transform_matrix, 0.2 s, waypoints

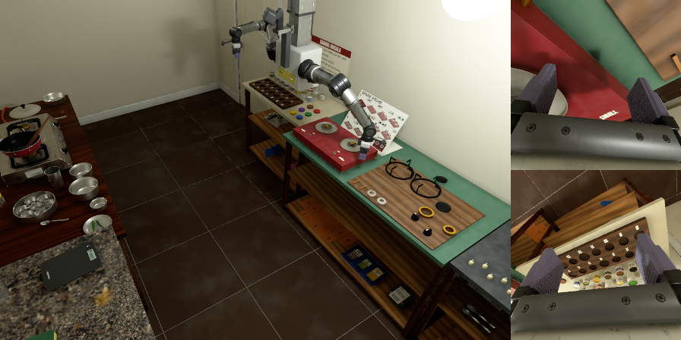R 199 -530 1138, 0 0 -100, -29 -96 0, 94. L 8 732 894, 0 0 -100, 81 58 0, 92. Base. Camera 1450 1876 2165, -39 -67 -63, -86 51 -1
right matrix: 0.957 -0.291 0.002 0.199 -0.291 -0.957 0.001 -0.530 0.001 -0.002 -1.000 1.138; gripper: 0.094
left matrix: -0.584 0.811 0.001 0.008 0.811 0.584 -0.004 0.732 -0.004 -0.001 -1.000 0.894; gripper: 0.092
base: 0.000 0.000 0.000

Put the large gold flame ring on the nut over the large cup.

right matrix: 0.957 -0.291 0.002 0.199 -0.291 -0.957 0.001 -0.530 0.002 -0.001 -1.000 1.138
left matrix: -0.653 0.757 -0.006 0.017 0.757 0.653 0.000 0.763 0.004 -0.004 -1.000 0.890
